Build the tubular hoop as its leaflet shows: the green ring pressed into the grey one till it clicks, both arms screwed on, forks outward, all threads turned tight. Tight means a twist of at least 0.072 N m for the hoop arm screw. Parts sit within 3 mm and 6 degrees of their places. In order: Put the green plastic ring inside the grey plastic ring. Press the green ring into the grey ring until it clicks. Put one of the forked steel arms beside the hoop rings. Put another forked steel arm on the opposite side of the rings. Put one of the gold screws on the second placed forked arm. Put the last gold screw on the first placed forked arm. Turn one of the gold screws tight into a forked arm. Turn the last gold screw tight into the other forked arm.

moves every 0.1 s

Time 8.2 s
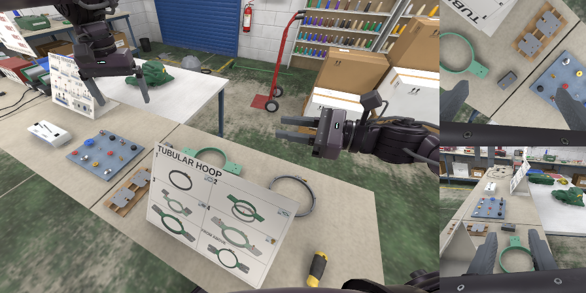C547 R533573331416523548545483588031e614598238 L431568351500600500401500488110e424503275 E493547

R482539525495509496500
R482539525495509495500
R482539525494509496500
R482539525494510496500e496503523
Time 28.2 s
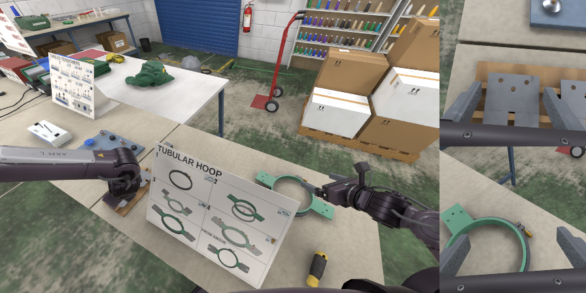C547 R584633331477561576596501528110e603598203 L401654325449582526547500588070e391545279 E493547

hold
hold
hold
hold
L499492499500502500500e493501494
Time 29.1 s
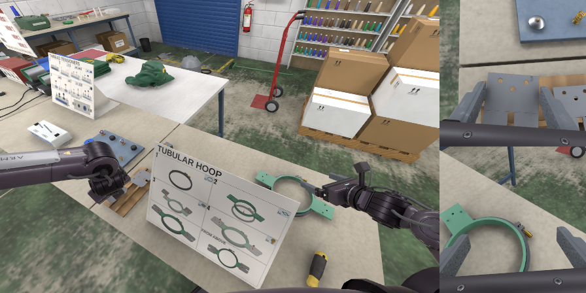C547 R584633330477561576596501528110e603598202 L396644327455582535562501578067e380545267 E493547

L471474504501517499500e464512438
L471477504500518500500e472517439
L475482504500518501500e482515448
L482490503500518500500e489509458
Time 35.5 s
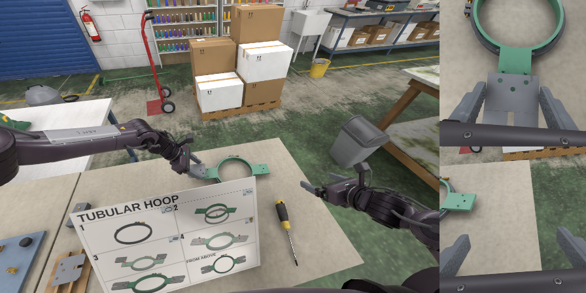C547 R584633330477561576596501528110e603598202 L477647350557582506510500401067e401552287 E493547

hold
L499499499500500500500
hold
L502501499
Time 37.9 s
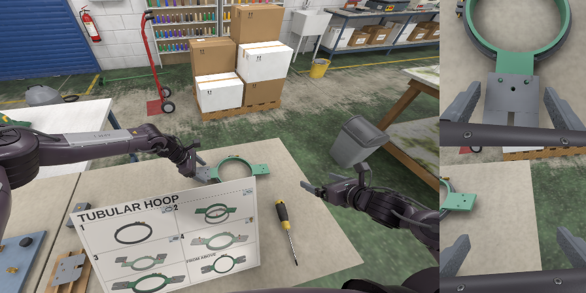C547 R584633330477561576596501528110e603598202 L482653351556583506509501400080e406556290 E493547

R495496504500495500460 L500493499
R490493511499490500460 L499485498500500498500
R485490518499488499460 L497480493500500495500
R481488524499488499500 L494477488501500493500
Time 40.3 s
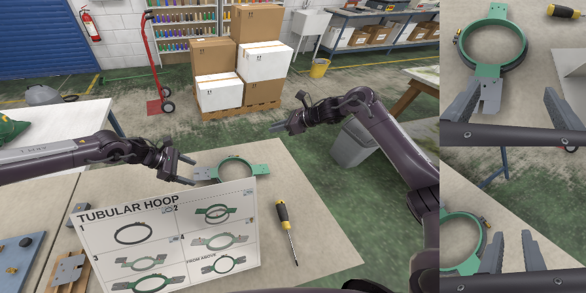C547 R550616380435566539552500586022e608582280 L475634337576565507509500400080e384553272 E493547

Re499497503
Re504489502
Re507483501
Re507482501
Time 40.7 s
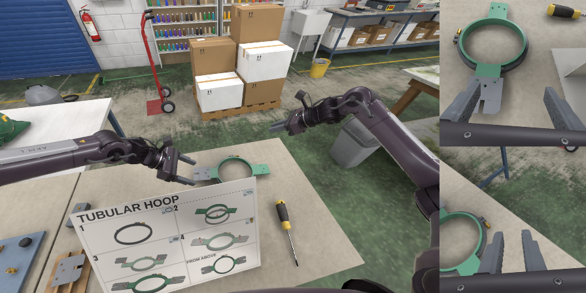C547 R549616380436566539552500586022e610578280 L475634337576565507509500400080e384553272 E493547

Re505484502
Re504484502
R499499499e503484503
Re503483501
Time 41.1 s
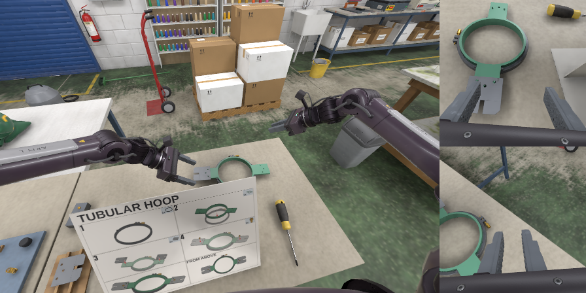C547 R550616380436566539552500585022e613570279 L475634337576565507509500400080e384553272 E493547

Re502485502
Re501486502
Re500487504
Re500485504
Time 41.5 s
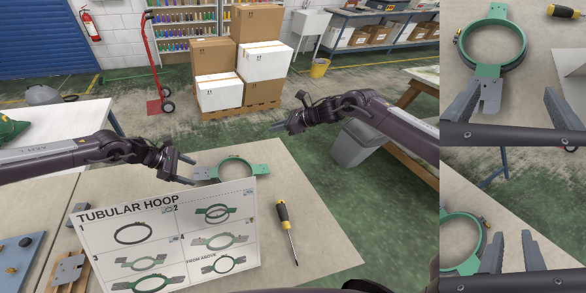C547 R550616380436566539552500585022e615563279 L475634337576565507509500400080e384553272 E493547

Re499485502
Re499487504
Re499488505
Re498488504
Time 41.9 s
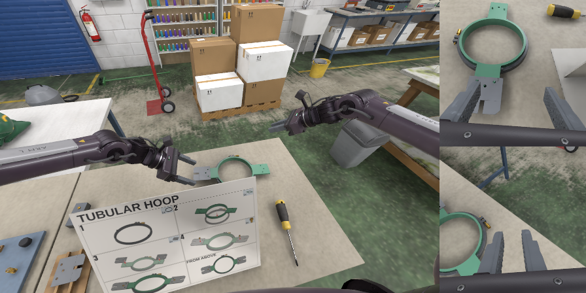C547 R549616380436566539552500585022e615557279 L475634337576565507509500400080e384553272 E493547

Re498488504
Re496487504
Re495485505
hold
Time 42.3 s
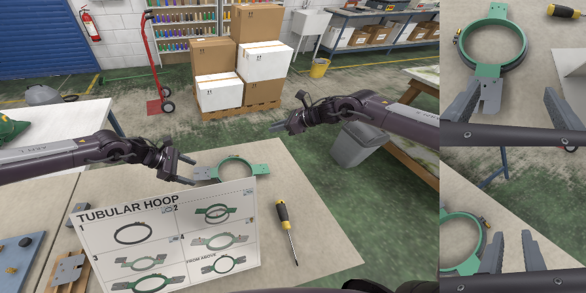C547 R549616380436566539552500585022e615551279 L475634337576565507509500400080e384553272 E493547

Re497494504
hold
hold
hold
hold
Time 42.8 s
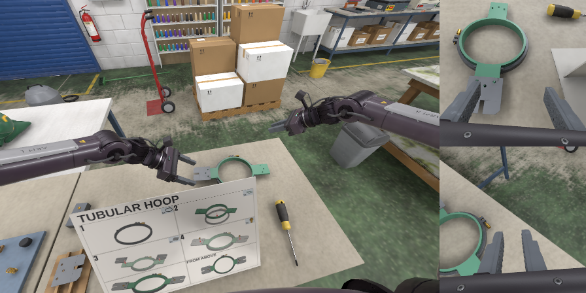C547 R549616380436566539552500585022e615549280 L475634337576565507509500400080e384553272 E493547

B499504505
B497513516
B494524529
B491534541
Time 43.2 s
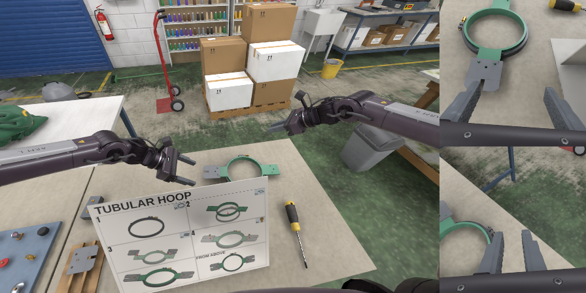C547 R548617380435565539552500585022e615549277 L473634336576565507509500400080e384553274 E493547

B489543552
B487550561
B484555567
B483558571
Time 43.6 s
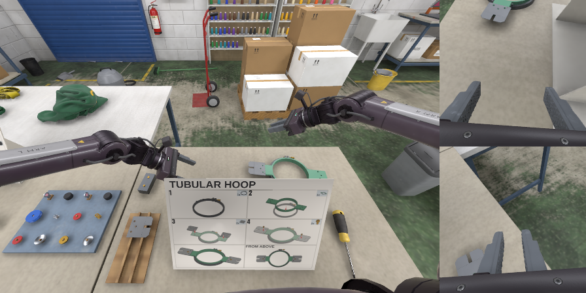C547 R549616379436566539552500586022e620549276 L474634336576565507509500400080e389553275 E493547

B483558572
B483558572
B483556570
B485551563
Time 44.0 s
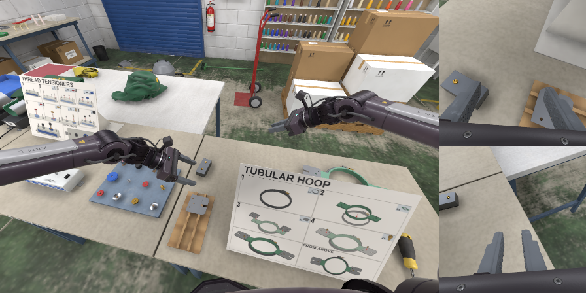C547 R550616380436566539552500586022e620549277 L475634336576564507509500400080e389553276 E493547

R501499498 B487545556
B490537546
B493528535
B496518522
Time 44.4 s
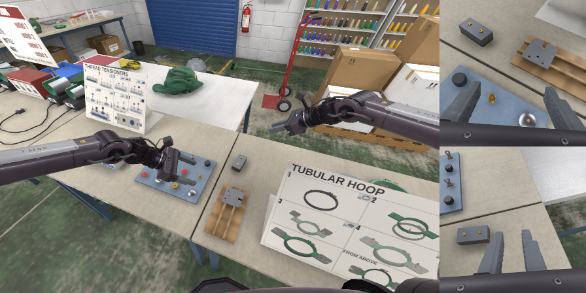C547 R550616380436566539552500585022e618550279 L475634337576564507509500400080e387553274 E493547

B499507509
hold
hold
hold
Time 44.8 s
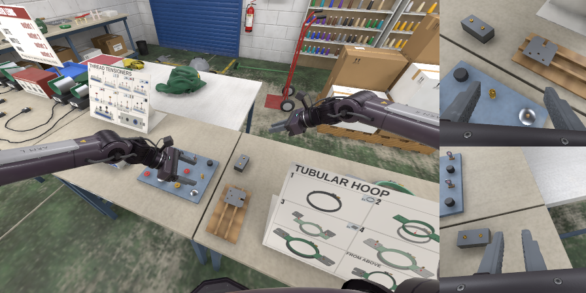C547 R549617380435566539552500585022e614550279 L474634337576565507509500400080e383553272 E493547

hold
hold
hold
hold
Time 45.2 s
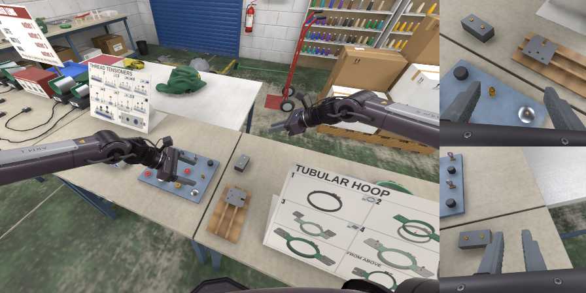C547 R550616380436566539552500585022e615550280 L475634337576565507509500400080e384553272 E493547

hold
hold
L507501496500505500500
L516503493500511500500
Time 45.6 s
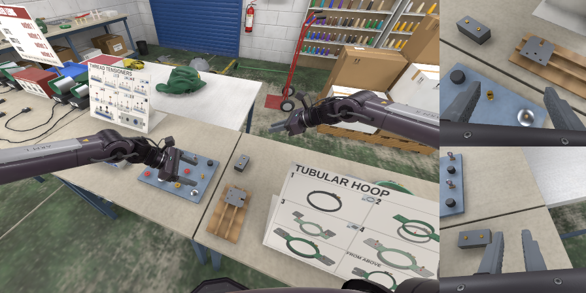C547 R549616380436566539552500585022e615550280 L477635336576565502503500400080e385553274 E493547

L525507491500513500500
L532509490500512500500
L538511488500512499500
L541511486501512499500
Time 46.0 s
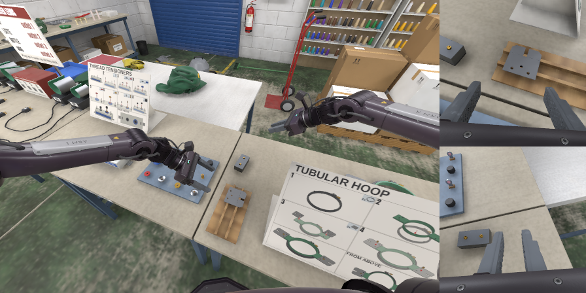C547 R549616380436566539552500585022e614550279 L492639331576564487484500401080e395555283 E493547

L537512487501512500500
L530511489500512500500
L521510490500512500500
L513508492500512500500
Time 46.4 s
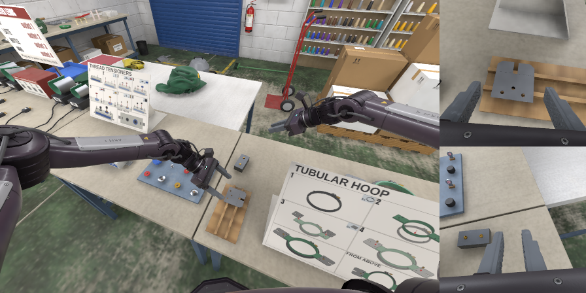C547 R549616380436566539552500585022e614549279 L504644327572564473465500406080e409558291 E493547

L506504496500507499500
L501501498
L498499498501500500500
hold
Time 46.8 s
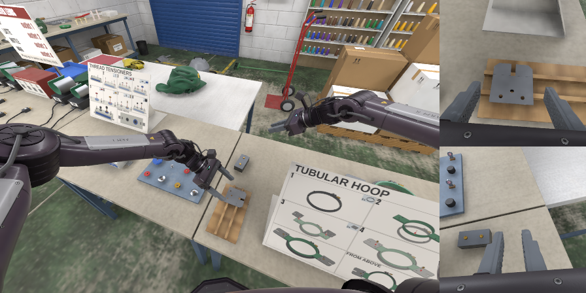C547 R549616380436566539552500585022e614549279 L505645327571564471462500408080e412558293 E493547

hold
L504502497
L509505495
L511508494
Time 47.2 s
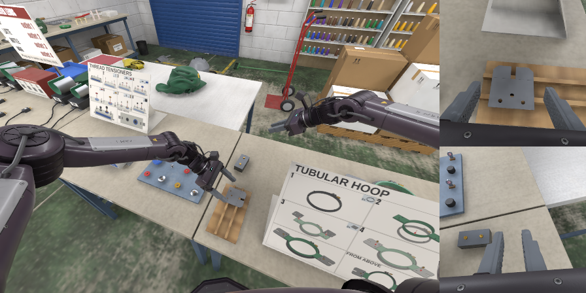C547 R549616380436566539552500585022e614549279 L508647326571564471462500408080e413559293 E493547

L511510494
L509511494
L506511496500500500500
L503510497
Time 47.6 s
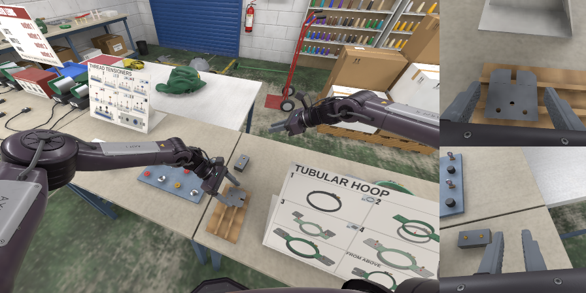C547 R549616380436566539552500585022e614550279 L512652324571564470462500408080e417563294 E493547

L501508498
hold
L499501498
L499499498500500500475
hold
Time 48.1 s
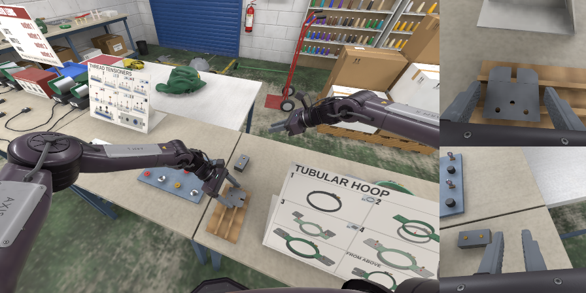C547 R549616380436566539552500585022e614549279 L512654324571564470462500408080e418564294 E493547

hold
hold
hold
hold
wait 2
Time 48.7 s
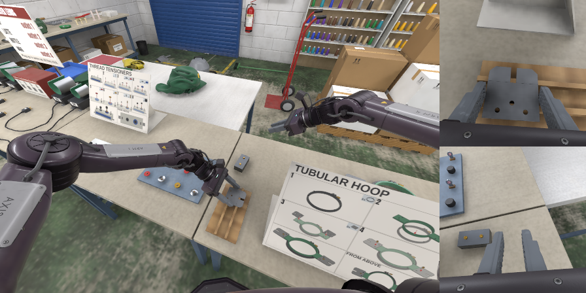C547 R549616380436566539552500585022e614549279 L512654324571564470462500408067e418564294 E493547

R493504495496499493500 L499492499500499500500
R487511490492497486500 L497483498500497500500
R479515486491496484500 L491477494500495500500
R474520483491497484500 L484474489500494500500
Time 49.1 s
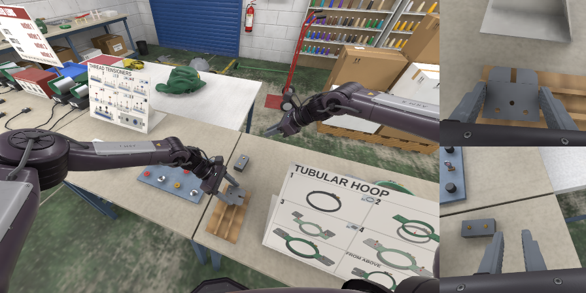C547 R544621376446579530549500587022e609546285 L510648323572564474466500406067e412561292 E493547

R469523480491497483500 L482474486500493499500
R466527478492497483500 L482478486500492499500
R465529478492497483500 L484486488500492500500
R466529479492497484500 L489493491500493500500
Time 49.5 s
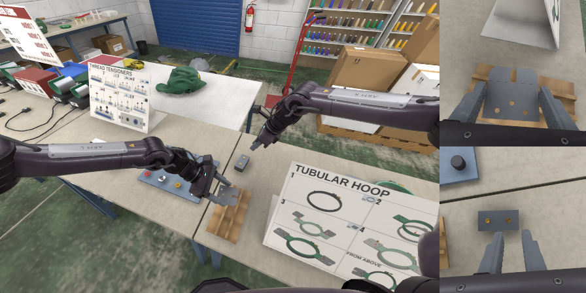C547 R530633368467593517545500590022e595543298 L504639318575564483477500403067e399556285 E493547

R472527483492497484500 L494497496
R480525486492497483500 L498499498499499500500
R488520489493497483500
R494515492493497484500
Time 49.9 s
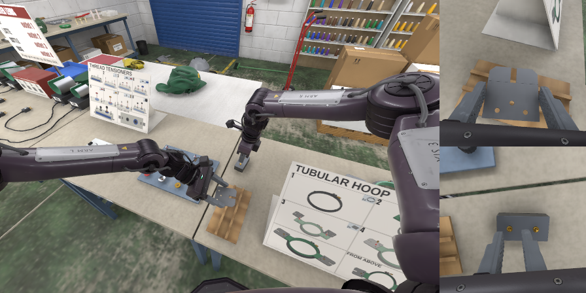C547 R521645362492600504540500592022e573544308 L502638316575564485481499402067e397556283 E493547

R498507495496498490500
hold
L501499499
R502499499
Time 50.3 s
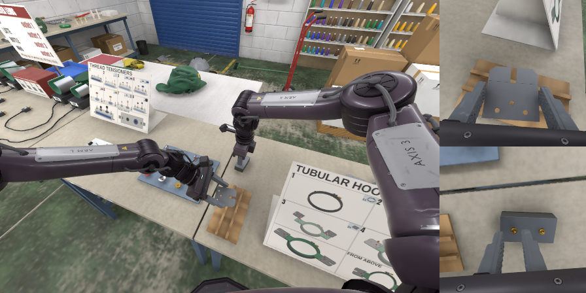C547 R520647361501600500539500592022e566544310 L502638316575564485481499402067e397556283 E493547

hold
hold
R499502500
R499505500
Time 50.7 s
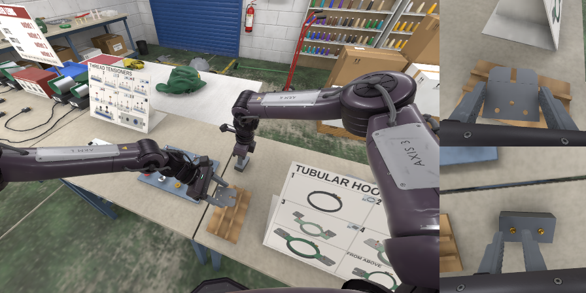C547 R520647361500600500539500592022e566544310 L502638317575564485481499402067e397556283 E493547

R500507499500500501500
R500506499
R501506499
R500507499
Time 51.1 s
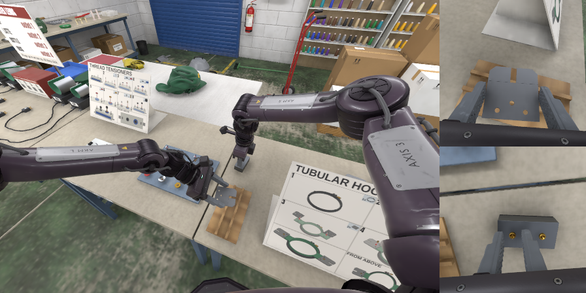C547 R520650361499600500539500592022e565547311 L502638316575564485481499402067e397556283 E493547

R500506499
R500503499
R500501498
R500501498500500500478
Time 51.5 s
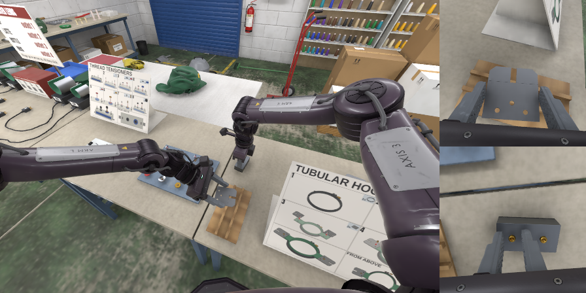C547 R520652362500600500539500592022e565548311 L502638317575564485481499402067e397556284 E493547

hold
hold
hold
hold
hold
